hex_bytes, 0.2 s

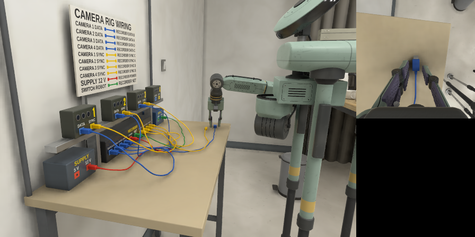R 207 350 1361, 4 96 27, 99 0 -15, 32. Base. Camera 381, 0 23 97, 100 0 0

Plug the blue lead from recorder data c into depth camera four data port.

7EF7FB850800800800BB2800800800
